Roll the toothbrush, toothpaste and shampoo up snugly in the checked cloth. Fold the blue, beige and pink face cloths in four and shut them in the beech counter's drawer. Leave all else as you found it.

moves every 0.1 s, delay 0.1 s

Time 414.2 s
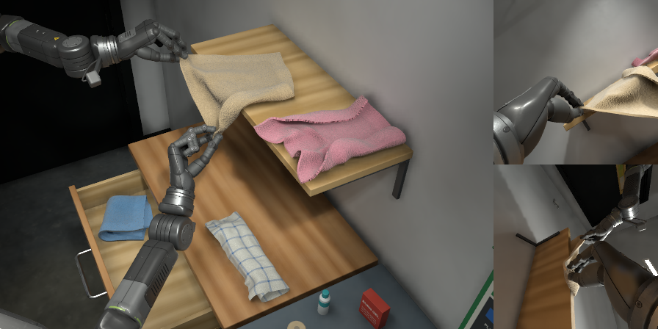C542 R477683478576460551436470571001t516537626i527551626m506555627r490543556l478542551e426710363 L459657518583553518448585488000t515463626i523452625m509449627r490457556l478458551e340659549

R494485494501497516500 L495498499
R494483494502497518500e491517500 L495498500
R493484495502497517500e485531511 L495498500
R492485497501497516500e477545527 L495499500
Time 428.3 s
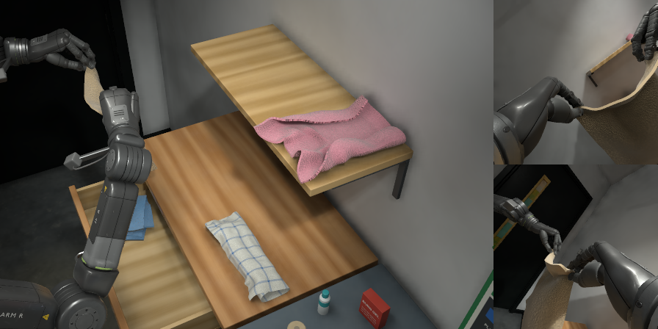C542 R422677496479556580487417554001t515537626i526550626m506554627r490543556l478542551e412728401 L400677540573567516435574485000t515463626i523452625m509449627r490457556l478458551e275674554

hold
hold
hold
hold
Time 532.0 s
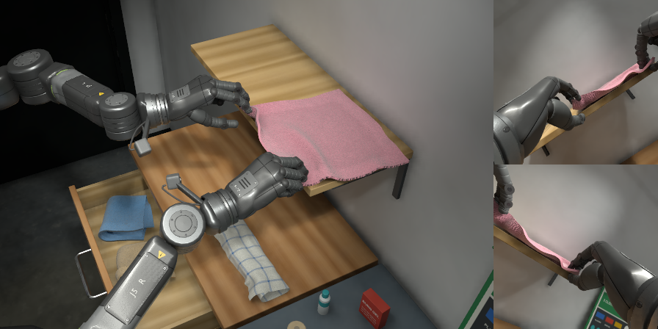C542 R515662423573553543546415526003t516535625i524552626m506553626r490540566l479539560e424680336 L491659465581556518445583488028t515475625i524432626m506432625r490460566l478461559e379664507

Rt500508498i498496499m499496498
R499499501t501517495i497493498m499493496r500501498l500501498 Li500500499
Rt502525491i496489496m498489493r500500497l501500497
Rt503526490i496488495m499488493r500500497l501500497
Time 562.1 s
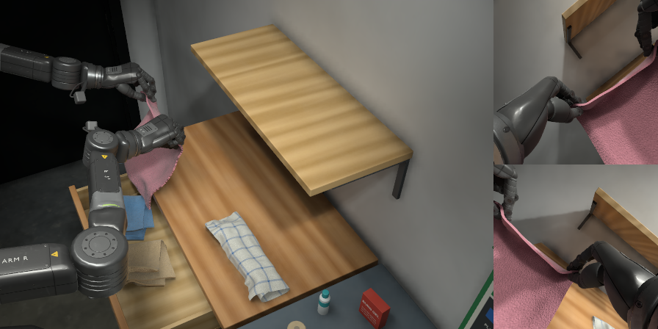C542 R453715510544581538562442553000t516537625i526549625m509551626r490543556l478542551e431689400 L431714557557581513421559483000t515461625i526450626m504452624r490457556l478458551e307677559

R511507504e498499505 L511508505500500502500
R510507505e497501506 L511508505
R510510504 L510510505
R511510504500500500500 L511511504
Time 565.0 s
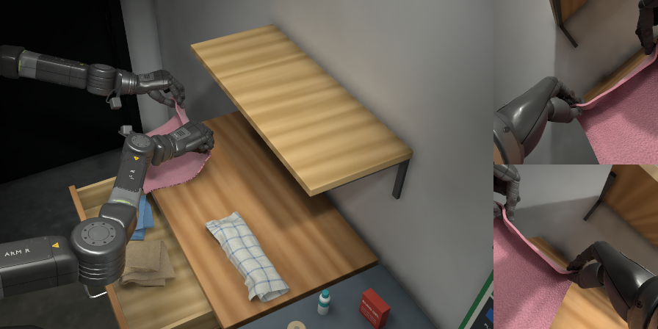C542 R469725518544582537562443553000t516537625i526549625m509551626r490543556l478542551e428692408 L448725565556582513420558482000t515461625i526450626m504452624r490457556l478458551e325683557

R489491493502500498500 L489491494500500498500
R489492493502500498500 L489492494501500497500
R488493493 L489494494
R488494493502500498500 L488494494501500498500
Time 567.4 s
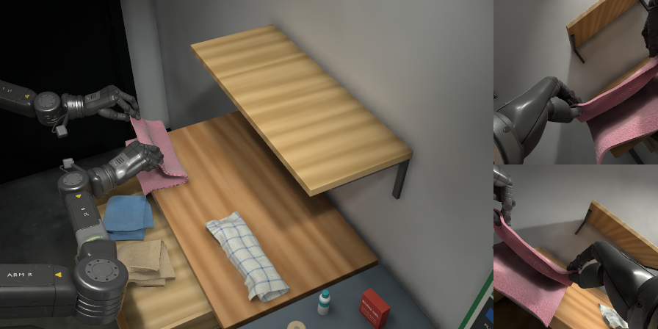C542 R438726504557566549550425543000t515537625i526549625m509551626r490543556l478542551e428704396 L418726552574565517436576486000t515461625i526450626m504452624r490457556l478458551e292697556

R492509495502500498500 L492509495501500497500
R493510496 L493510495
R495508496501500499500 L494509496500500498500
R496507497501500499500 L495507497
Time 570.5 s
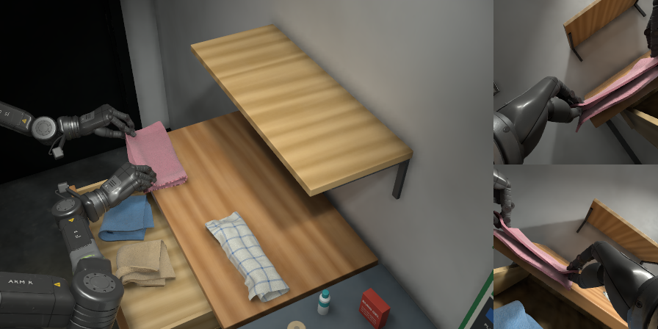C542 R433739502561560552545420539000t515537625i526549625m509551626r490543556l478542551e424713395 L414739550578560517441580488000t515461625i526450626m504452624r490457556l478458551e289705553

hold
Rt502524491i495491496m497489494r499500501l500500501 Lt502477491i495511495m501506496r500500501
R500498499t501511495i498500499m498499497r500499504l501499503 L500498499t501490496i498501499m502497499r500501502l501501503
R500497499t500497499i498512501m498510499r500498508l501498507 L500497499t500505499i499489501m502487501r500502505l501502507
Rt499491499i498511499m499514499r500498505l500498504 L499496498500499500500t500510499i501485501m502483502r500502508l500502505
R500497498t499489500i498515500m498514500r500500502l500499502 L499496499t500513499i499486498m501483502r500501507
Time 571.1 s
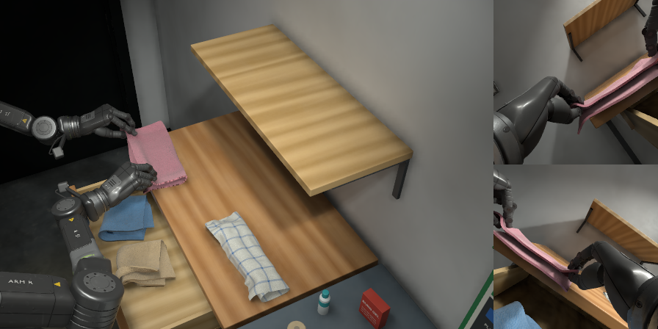C542 R433738502561560552545420539004t516537624i525555626m507556625r490541561l479540555e424713395 L414739550578560517441580487002t515462624i525445627m506445624r490459560l479460555e289705553

R499497498t500492500m499508500r500500502l500500502 L499496498t500509500i499491498m501492501l500500502
R499497499500500501500t500498500i500505500m499502500 Lt500503500i499497499m500498500
R500497499 L499497498m500501500r500500501
R500497499i500499500r500500502l501500502 L499497498l501500501
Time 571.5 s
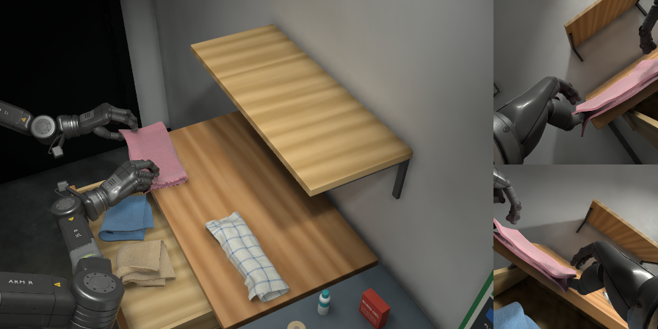C542 R433737502561560552546420539024t515528624i523566625m506566625r490541564l478539558e424713395 L414738550578560518441580487024t515473624i524434625m507433625r490460566l478460558e289704553

R499498498i500499500 Li500501500
R498498497 L497498498
R496498496r500499501 L495498498500501500500l500500501
R495498495499500500500 L494498498
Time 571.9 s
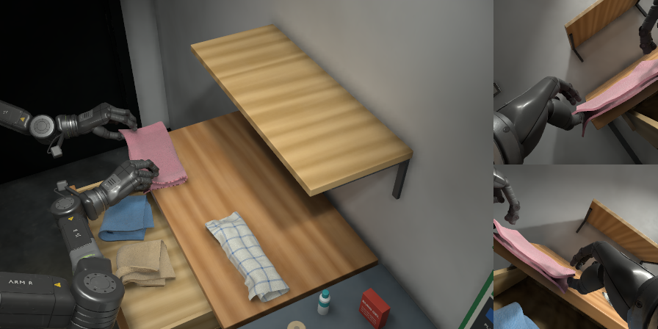C542 R433737501561560552546420539022t515528624i523565625m506566625r490541565l479539559e424713395 L413737550578560518441580487023t515472624i524435625m506434625r490460566l479460559e288704553

R494498494 L493498497500501500500
R493498493 L491498497500502500500
R491498492e500500498 L490498497
R490498491e500499498 L489498497500502500500
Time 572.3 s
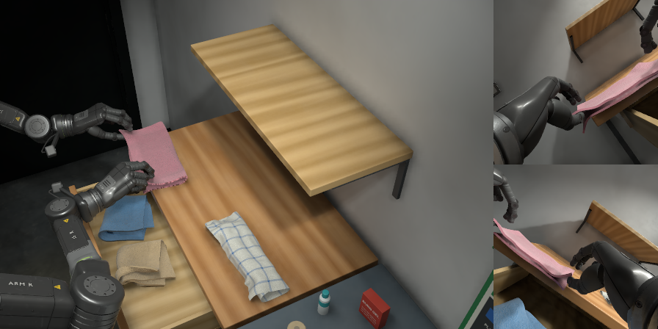C542 R430737499560561551546421540022t515528624i523565625m506566625r490540566l479539560e424713394 L410737549578560516441580488023t515472624i524435625m506434625r490460566l478460560e286702553

R490498490500500501500e500501497 L488498497501502500500
R489499489e500503497 L487499496501502500500
R489499490e499503497 L487499496500502500500
R491498492e499502498 L490498498500502500500
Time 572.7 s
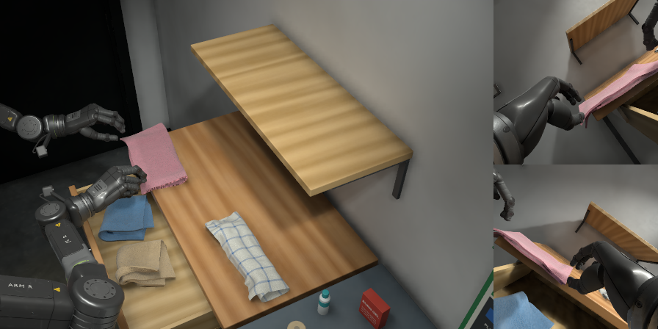C542 R426736495560562551547421540022t515528624i523565625m506566625r490540566l479539560e424714392 L405737548579560514441580490023t515472624i524435625m506434625r490460566l478460560e282698553

R494499494 L493498498500502500500
hold
R499499498 L499498499
hold
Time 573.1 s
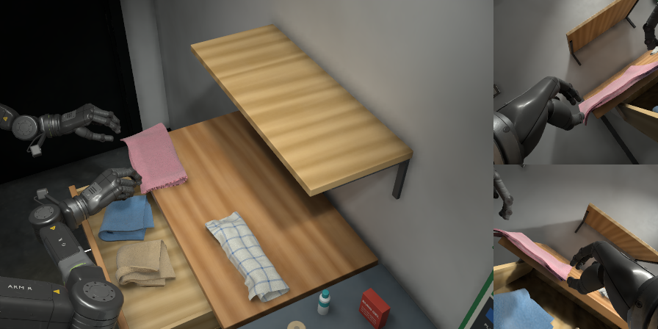C542 R424736493560562551547421540022t515528624i523565625m506566625r490540566l479539560e424714391 L402737548579560512440580491023t515472624i524435625m506434625r490460566l478460560e280696553

hold
hold
hold
R500499500
hold
hold
R500499499
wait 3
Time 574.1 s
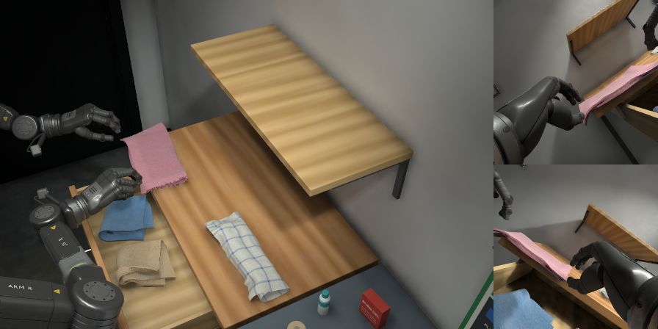C542 R424736494560562551547421540022t515528624i523565625m506566625r490540566l479539560e424714391 L402737548579560512440580491023t515472624i524435625m506434625r490460566l478460560e280696553

Le498505498
Le496509496
Le494512494
Le494514493
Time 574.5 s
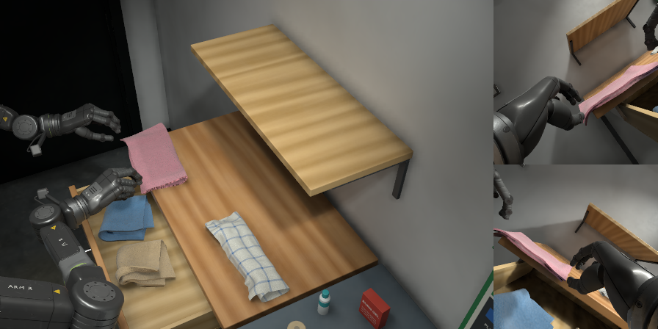C542 R424736494560562551547421540022t515528624i523565625m506566625r490540566l479539560e424715391 L402737548579560512440580491023t515472624i524435625m506434625r490460566l478460560e279698553

Le494515493
Le494516492
Le493518490
Le493520489
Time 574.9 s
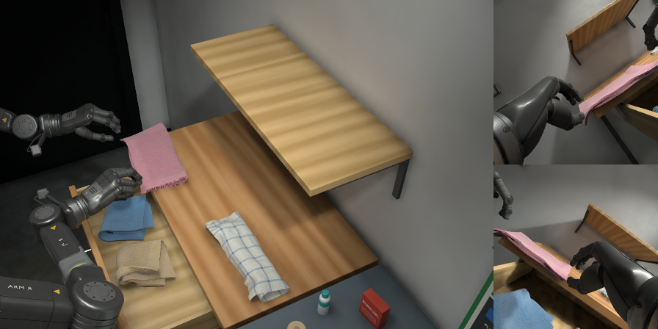C542 R424736494560562551547421540022t515528624i523565625m506566625r490540566l479539560e424715391 L402737548579560512440580491023t515472624i524435625m506434625r490460566l478460560e276704550

Le494521488
Le495522486
Lt500505500i500494500m500495500e495519487
L498499500500501500500t500511500i500489500m500489500
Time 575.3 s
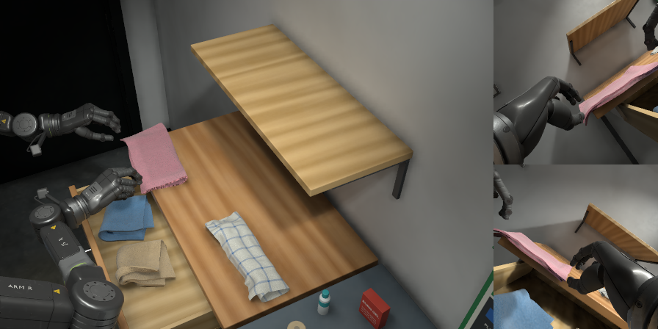C542 R424736494560562551547421540022t515528624i523565625m506566625r490540566l479539560e424714391 L402737548579560512440580491023t515472624i524435625m506434625r490460566l478460560e273712545

L500497499500503499500t500516500i500484500m500484500
L500495501500505499500t500514500i500486500m500486500e498540470
L495499506500505501500e501555455
L491502510500505501500e508552454
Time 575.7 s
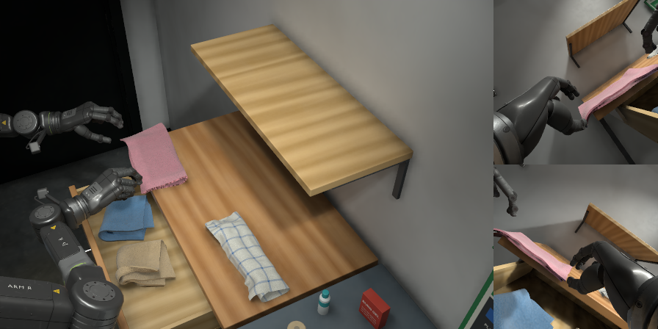C542 R424736494560562551547421540022t515528624i523565625m506566625r490540566l479539560e424714391 L402736548580560508440580494056t515488624i524418625m507418625r490460566l478460560e272722537

L492501508500507500500e513538465
L494499507500509500500e513521482
L494499507500509500500e510509494
L495498506500508500500
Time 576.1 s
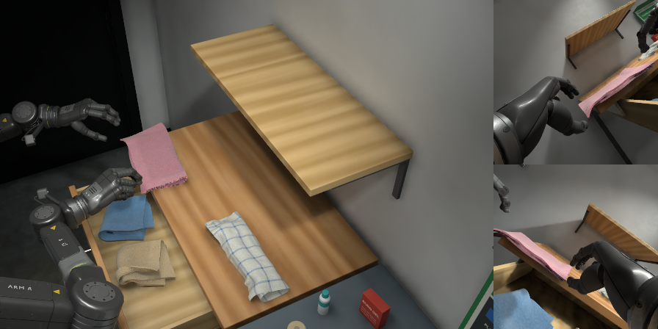C542 R424736493560562551547421540022t515528624i523565625m506566625r490540566l479539560e424715391 L399737552580561499439580501060t515490624i524416625m507416625r490460566l478460560e276739523

L496498505500508500500
L496498506500509500500
L496499506500509500500
L497499505501508500500
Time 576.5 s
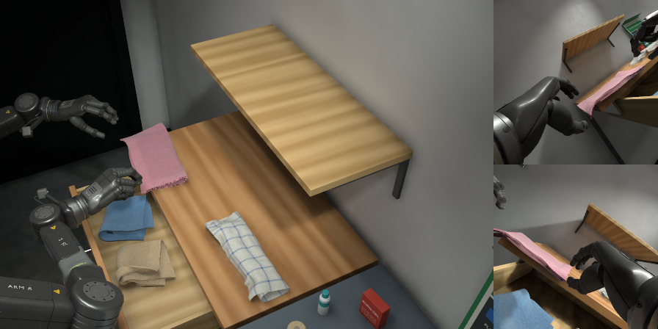C542 R424736494560562551547421540022t515528624i523565625m506566625r490540566l479539560e424714391 L397737555579560489440580508060t515490624i524416625m507416625r490460566l478460560e280739524

L498499504501508500500
L499499505500508500500
L500500506500508500500
L502501507500508501500
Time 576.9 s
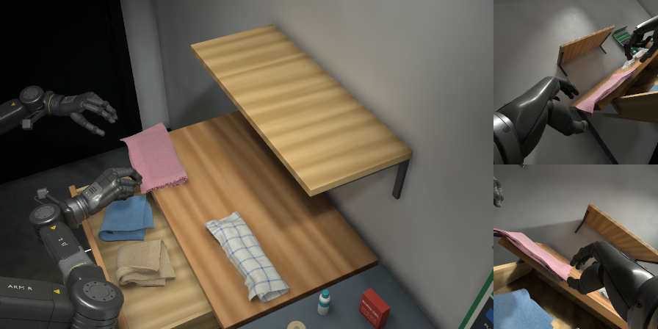C542 R424736494560562551547421540022t515528624i523565625m506566625r490540566l479539560e424714391 L396737557577560480442580515060t515490624i524416625m507416625r490460566l478460560e284738527

L504501507500509501500
L505501507500509500500
L505502508500508500500
L506502508501508501500
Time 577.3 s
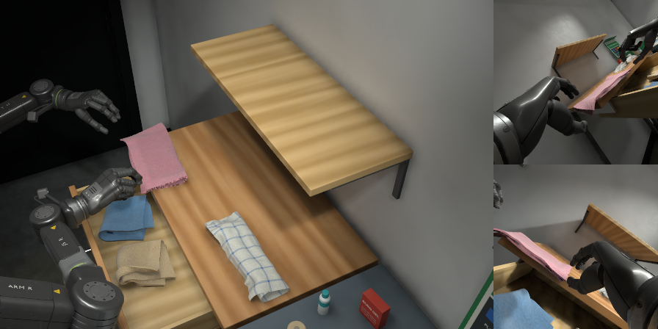C542 R424736494560562551547421540022t515528624i523565625m506566625r490540566l479539560e424715391 L398739560574560470444580523060t515490624i524416625m507416625r490460566l478460560e291736533

L507502507501508501500
L507502507500508501500
L508503506500508500500
L509503505501508500500
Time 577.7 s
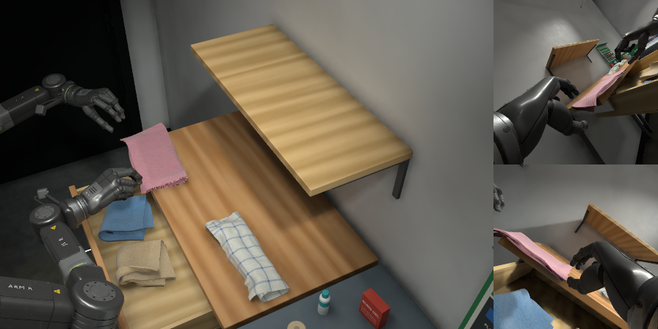C542 R424736494560562551547421540022t515528624i523565625m506566625r490540566l479539560e424715391 L400740563569561461446579530060t515490624i524416625m507416625r490460566l478460560e301732537

L510503502501508500500
L513503499500508501500
L516504495500507501500
L518505492500507500500
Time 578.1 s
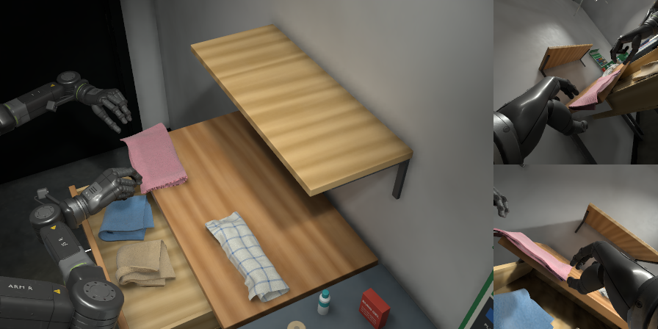C542 R424736494560562551547421540022t515528624i523565625m506566625r490540566l479539560e424715391 L406742564564561453450579536060t515490624i524416625m507416625r490460566l478460560e313728541

L519505489501507500500
L519504487501507500500
L518503486500506500500
L516503486500504500500
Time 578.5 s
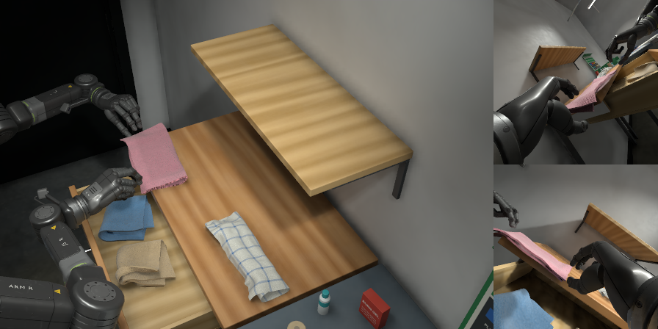C542 R424736494560562551547421540022t515528624i523565625m506566625r490540566l479539560e424715391 L414745559559561447454579541060t515490624i524416625m507416625r490460566l478460560e326723541

R499499499 L513502486501503500500
L512501486500503500500
L511500486500502500500
L509501486
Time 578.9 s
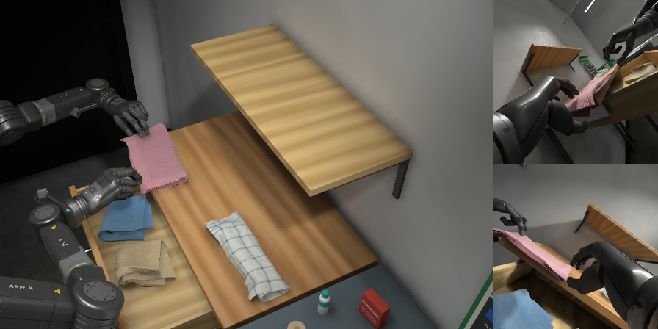C542 R424736494560562551547421540022t515528624i523565625m506566625r490540566l479539560e424715392 L420746554556561444457579543060t515490624i524416625m507416625r490460566l478460560e333721539

L507500489501501500500
L504499492500501500500
L502498495
hold
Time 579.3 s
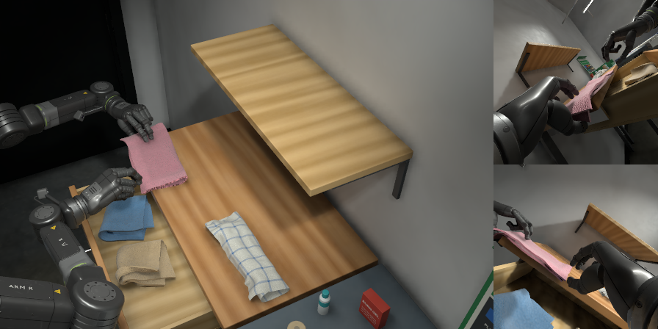C542 R424736494560562551547421540022t515528624i523565625m506566625r490540566l479539560e424715392 L422747550555562444457579544060t515490624i524416625m507416625r490460566l478460560e335722538

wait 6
L499499498t500504500i500496500m500496500
L500500498t500506500i500494500m500494500
L500500498
L501500497
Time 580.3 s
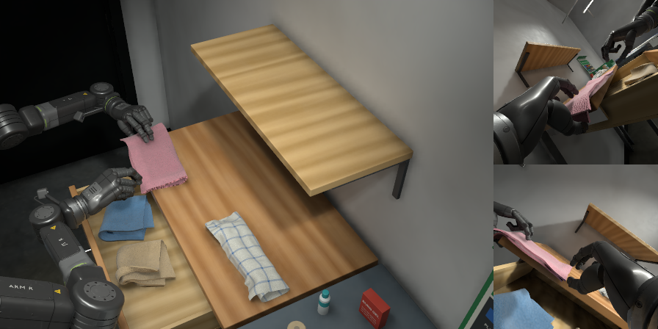C542 R424736494560562551547421540022t515528624i523565625m506566625r490540566l479539560e424715392 L422747550555561444457579544066t515493624i524412625m507412625r490460566l478460560e334723537

hold
L500500498
hold
hold
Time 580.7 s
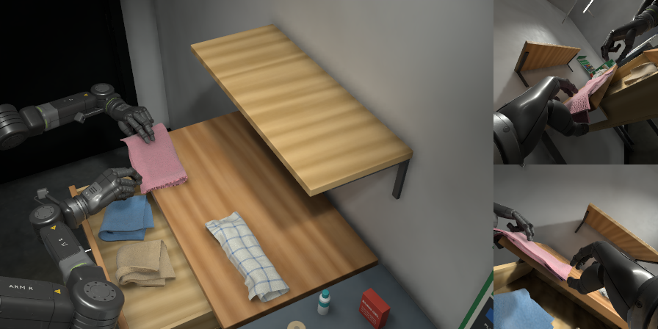C542 R424736494560562551547421540022t515528624i523565625m506566625r490540566l479539560e424715392 L423748549555561444457579544071t515496624i524410625m507410625r490460566l478460560e335723537

hold
L500499499498500497500t500494500i500506500m500505500
L500499499496500495500
L500499498495500495500t500494500i500506500m500505500
